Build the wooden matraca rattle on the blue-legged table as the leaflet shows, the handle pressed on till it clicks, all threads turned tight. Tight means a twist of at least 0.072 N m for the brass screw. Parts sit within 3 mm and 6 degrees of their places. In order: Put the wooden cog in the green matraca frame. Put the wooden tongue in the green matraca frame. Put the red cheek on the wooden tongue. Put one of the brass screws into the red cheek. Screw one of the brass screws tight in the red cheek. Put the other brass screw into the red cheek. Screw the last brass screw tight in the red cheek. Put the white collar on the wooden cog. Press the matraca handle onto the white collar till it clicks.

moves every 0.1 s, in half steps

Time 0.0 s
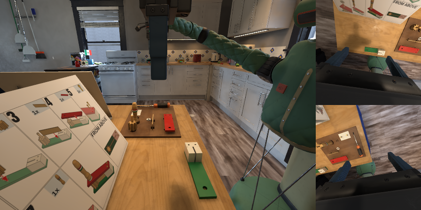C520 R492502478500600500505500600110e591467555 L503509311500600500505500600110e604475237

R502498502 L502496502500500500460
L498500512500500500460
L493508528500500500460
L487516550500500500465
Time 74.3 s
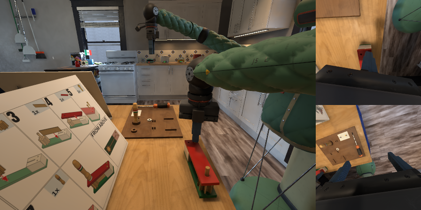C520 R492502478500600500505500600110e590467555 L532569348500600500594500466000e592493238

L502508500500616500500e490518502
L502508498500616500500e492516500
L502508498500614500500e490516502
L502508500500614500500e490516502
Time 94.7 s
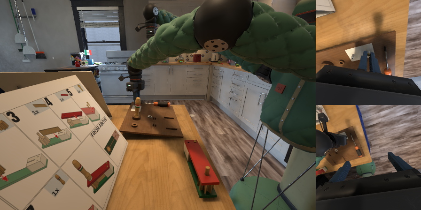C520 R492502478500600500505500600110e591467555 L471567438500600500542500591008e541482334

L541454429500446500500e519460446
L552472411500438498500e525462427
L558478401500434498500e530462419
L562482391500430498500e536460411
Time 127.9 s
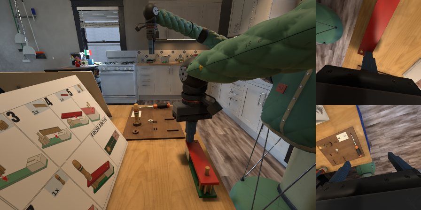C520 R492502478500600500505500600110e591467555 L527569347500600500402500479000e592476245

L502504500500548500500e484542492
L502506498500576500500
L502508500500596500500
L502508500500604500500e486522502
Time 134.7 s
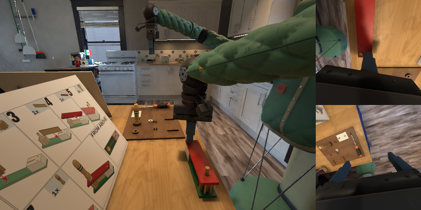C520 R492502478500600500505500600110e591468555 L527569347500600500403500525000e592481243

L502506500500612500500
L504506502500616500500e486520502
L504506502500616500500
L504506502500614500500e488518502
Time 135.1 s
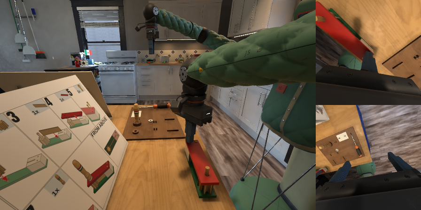C520 R492502478500600500505500600110e590467555 L527569347499600500443500582000e591484242

L504506500500614500500
L504506500498614500500e486520504
L504508500498616500500
L504508500500612498500e486516506
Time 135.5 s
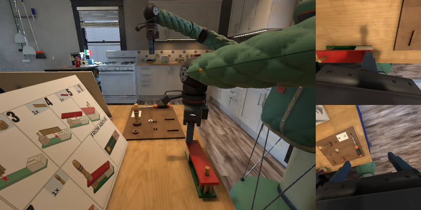C520 R492502478500600500505500600110e591467555 L527569347499600500530500595000e591488241

L504508500500616498500e488516504
L504508500498614500500e486518504
L504508500498612500500e486518504
L504508500500612498500e488520502
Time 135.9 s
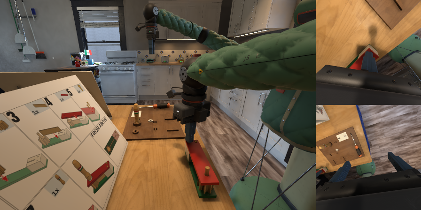C520 R492502478500600500505500600110e591467555 L527569348499600500590501544000e590490240

L504508500500614498500e488520502
L504508498498616500500e488518504
L504508498498612500500e488516504
L504508498500612500500e490516504
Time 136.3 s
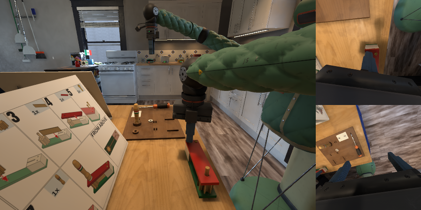C520 R492502478500600500505500600110e591468555 L527569348499600500597501475000e590492240

L504508498500614500500e492518500
L504508498498614500500e488518504
L502508498498614500500e488518504
L502508498498614498500e488516504
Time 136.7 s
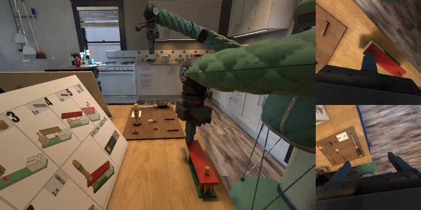C520 R492502478500600500505500600110e591467555 L527569348499600500548501413000e590494239

L502508498500616500500e490516504
L502508498500614500500e490516504
L502508498498614500500e488516504
L502508500498614500500e488516504
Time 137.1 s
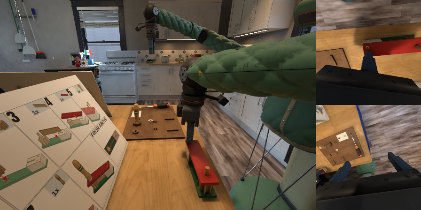C520 R492502478500600500505500600110e590468555 L527569348499600500470500405000e590497239

L502508500500612500500e488516506
L502508500500578500500
hold
L502508500500508500500
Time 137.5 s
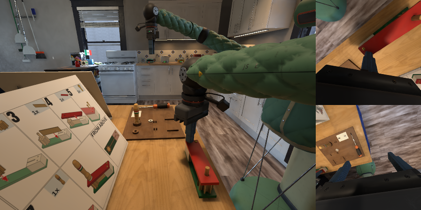C520 R492502478500600500505500600110e590467555 L527569347499600500425500434000e590498238

hold
L502506500500502500500
L502500500
L502492500500498500500
L502490500500466500500
L502490500500422500500e494490506
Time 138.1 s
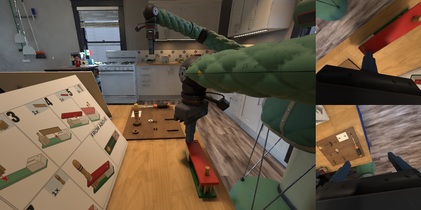C520 R492502478500600500505500600110e591468555 L527568347500600500431500428000e590498238

L504494502500396500500e492488508
L504496502500388500500
L502498500500388500500e492492508
L500498500500386500500
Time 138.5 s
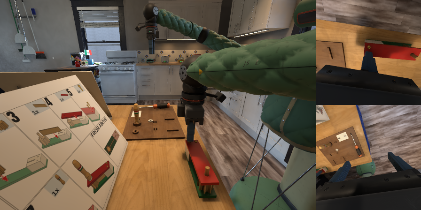C520 R492502478500600500505500600110e591467555 L528568347500600500501500400000e590496239

L502496502500388500500e492488510
L502498502500388500500
L502496500500388500500e492490510
L502496500500388500500
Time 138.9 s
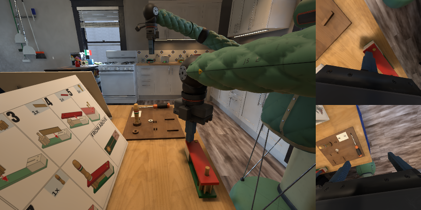C520 R492502478500600500505500600110e591468555 L527568347500600500566500425000e590493239

L502496500500386500500e492488510
L502498500500388500500
L502498502500390500500e492488508
L502498502500388500500
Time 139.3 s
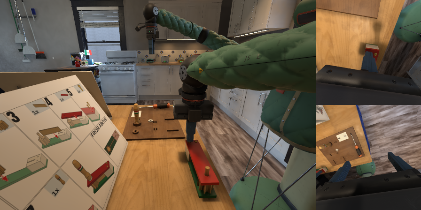C520 R492502478500600500505500600110e591467555 L527568347500600500600500497000e591491240

L502496500500390500500e492486510
L502498500500390500500
L502496502500388500500e492486510
L502498500500388500500
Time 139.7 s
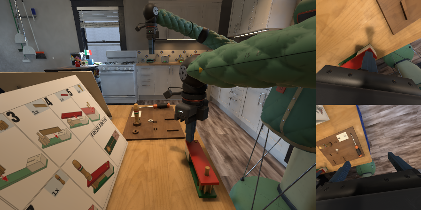C520 R492502478500600500505500600110e591467555 L527568347500600500564500577000e591488241

L502496500500388500500e494484510
L502498500500390500500
L502496502500390500500e492486510
L502496502502388500500
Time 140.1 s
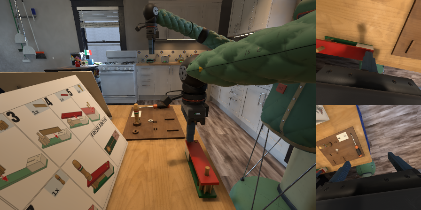C520 R492502478500600500505500600110e591467555 L527568347500600500498500600000e591485242

L502496502500390502500e492484512
L502498500500388500500e492482514
L502498500500388500500
L502500500502386500500e492486512
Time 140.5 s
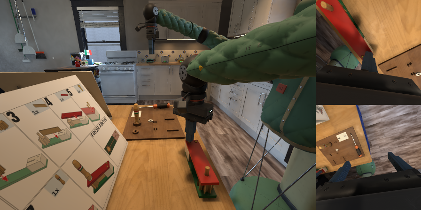C520 R492502478500600500505500600110e591467555 L527568347500600500420500560000e592482243

L502500500500388500500
L502498500500390500500e490482516
L502502502500402500500
L502502502500444502500
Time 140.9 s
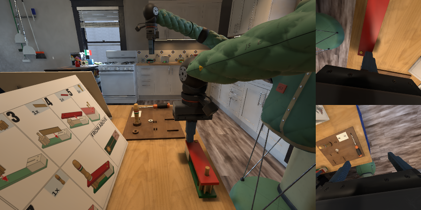C520 R492502478500600500505500600110e591467555 L527569347500600500401500486000e592478244

L502504500
L502508500500498500500
L502512500
L502518500
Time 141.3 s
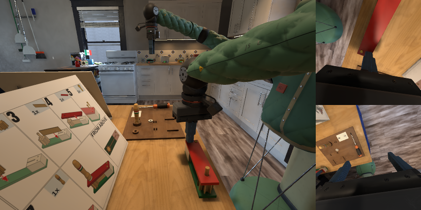C520 R492501478500600500505500600110e591467555 L527569347499600500403499478000e592478244

L502522500e484524502
hold
hold
hold
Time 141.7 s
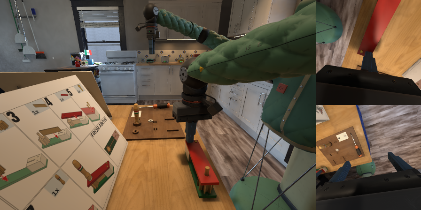C520 R492502478500600500505500600110e590468555 L527569348499600500402499478000e591479244

hold
L502526500
hold
L502528500
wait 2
L502528500500546500500
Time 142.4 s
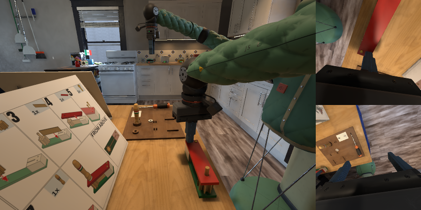C520 R492502478500600500505500600110e590468555 L527569348499600500402499480000e591480244

L502528500500590500500e486528498
L502528500500612500500e486528498
L502528500500612498500e486526498
L502528500500614498500e484528500
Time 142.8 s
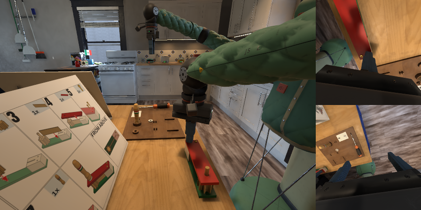C520 R492502478500600500505500600110e590468555 L527569347499600500416500555000e591483243

L502528500500614500500e486528500
L504528500500602500500e486526500
L504528500500572500500e486522502
L504528500500548498500e486518504
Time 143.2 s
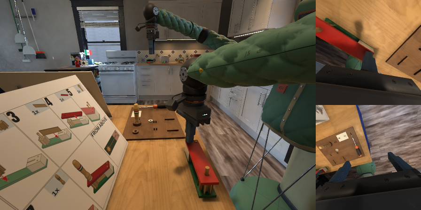C520 R492502478500600500505500600110e590467555 L527569347499600500460500592000e591485242

L504528500500542498500e486518504
L504528500500540498500e486518504
L504528500500540500500e486518504
L504528500500542500500e488518502
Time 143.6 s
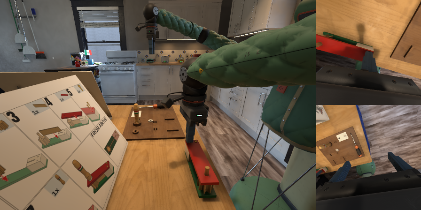C520 R492502478500600500505500600110e590468555 L527569347499600499491500600000e590486242

L504528500500566498500e486518504
L504528500500594498500e486524502
L504526500500608498500e486526502
L504526500500614498500e486526502
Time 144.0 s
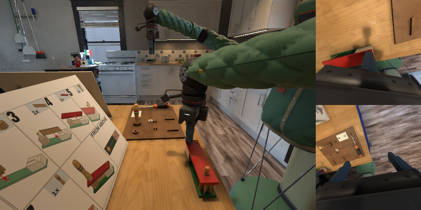C520 R492502478500600500505500600110e590468555 L527569347499600500554501584000e590488241

L504526500500616498500e486524502
L504526500500614500500e486524504
L504526500500614500500e486524504
L504526500498612498500e486524502
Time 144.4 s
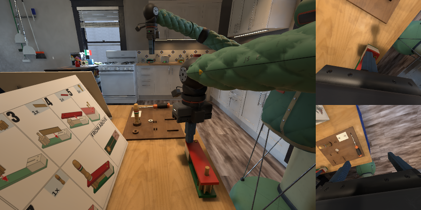C520 R492502478500600500505500600110e590468555 L527569348499600500598501519000e590491240

L504526500498614498500e486524502
L504526500500614500500e488522502
L504526498500614500500e490522500
L504526498500614498500e488522502
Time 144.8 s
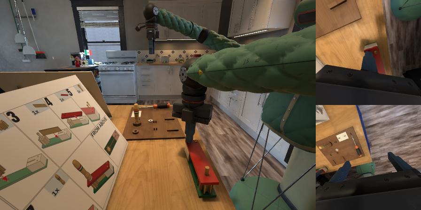C520 R492502478500600500505500600110e590467555 L527569348499600500582501442000e590493240

L504526498498614498500e488524502
L504526498498616500500e490522500
L504526498500614500500e490522502
L502498498500476500500e492498508
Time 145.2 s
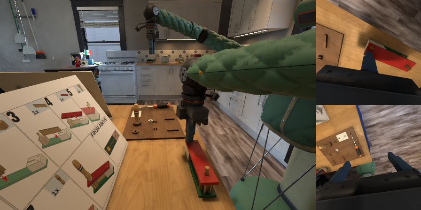C520 R492502478500600500505500600110e590468555 L527569348499600500523500403000e590495239

hold
hold
L502498500
hold
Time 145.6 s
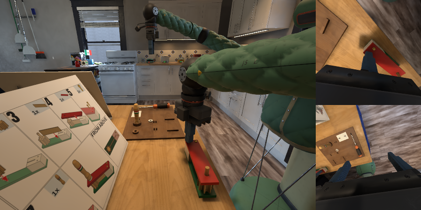C520 R492502478500600500505500600110e590468555 L527569347499600500552500415000e590494239

L502496500
L502480502500496500500
L498466506500488500536
L492462518500474500500
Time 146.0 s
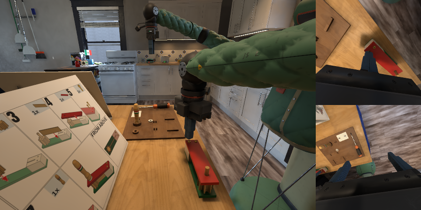C520 R492501478500600500505500600110e591467555 L527566348499600500555500417000e590493240

L487466530500458500500
R502500502 L479474544500442500500e457472547
L469480557500434500500e447468559
L465486569502430500500e439470569
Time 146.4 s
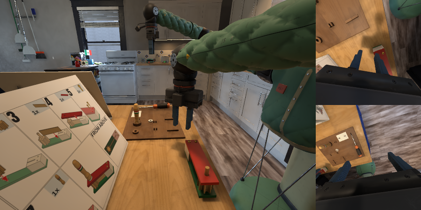C520 R492502478500600500505500600110e591468555 L522560356499600500582500443036e583487247

L461490575502426500500e437472575
L460494577500424500500e436474581
L458496577500426500500e438478585
L458498581500426502500e440478587
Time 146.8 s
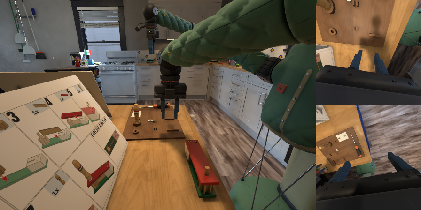C520 R492502478500600500505500600110e591468555 L511559374500600500600500500036e571480263

L458502581502426502500e442484589
L456504581502426502500e444488591
L458506577502426500500e448492593
L459508575500426500500e452494591
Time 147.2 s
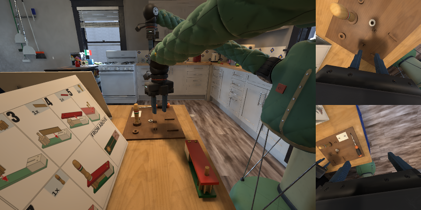C520 R492502478500600500505500600110e591468555 L502561391500600500586500552036e561475280

L461510571500428502500e456496589
L465514567502428502500e460500585
L469520557502432500500e466504577
L477524540502442500500
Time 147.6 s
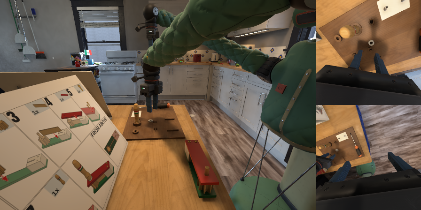C520 R492502478500600500505500600110e591467555 L494565404500600500550500587036e554473296

L483526530500452502500
L490526516500470502500
L498524506500484500500
L502518498502492500500
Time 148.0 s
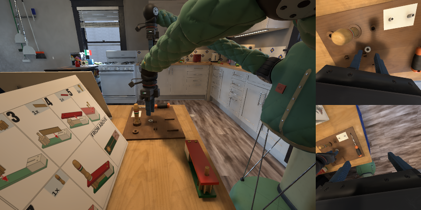C520 R492502478500600500505500600110e591467555 L492571407500600499531501595036e551474302

L502510498
L502504498
hold
hold
hold
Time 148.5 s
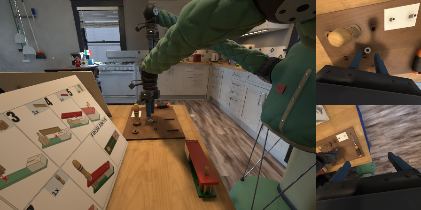C520 R492502478500600500505500600110e591467555 L492572407500600500531500595036e551475302

hold
hold
L502498496
hold
L502498496
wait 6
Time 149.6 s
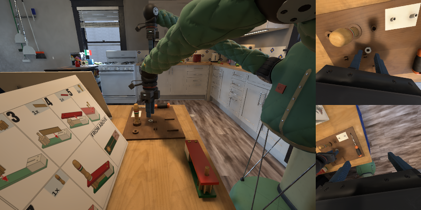C520 R492502478500600500505500600110e591467555 L492572407500600500531500595036e551475301

L502508498e490510514
L502520496
L502530496
L502530496
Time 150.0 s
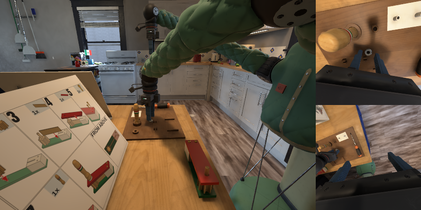C520 R492502478500600500505500600110e591467555 L492577407500600500531500595036e550477302

L502522498
L502512498
L502504498
L502500498
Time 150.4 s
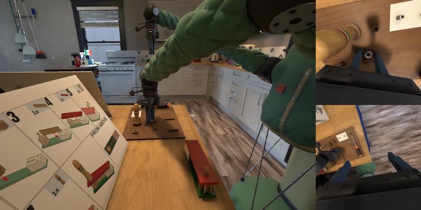C520 R492502478500600500505500600110e591467555 L492580406500600500531500595036e549479302

L502498498500500500464
hold
hold
hold
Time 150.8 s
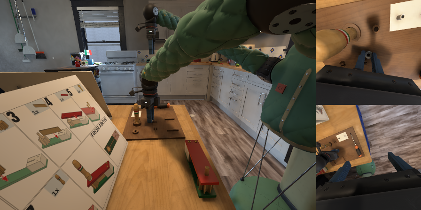C520 R492502478500600500505500600110e591467555 L492580406500600500531500595020e549479302

hold
hold
L502480496
L504462492e504492500
L512446476e514482484
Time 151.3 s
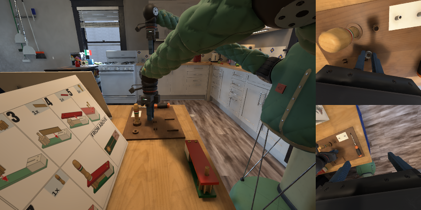C520 R492502478500600500505500600110e591467555 L492575405500600500531500595020e550477301

L519444456e521482466
L529448431e529486441
L536456409e538490423
L544462395e546496411
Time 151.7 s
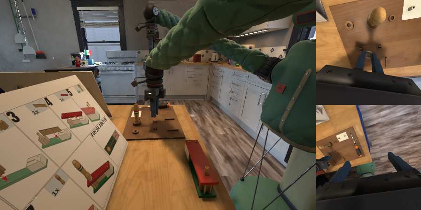C520 R492502478500600500505500600110e591467555 L499565390499600500531500595020e559471288

L546468393e550502409
L546470389e556504407
L546476387e560508407
L546478387e564514409
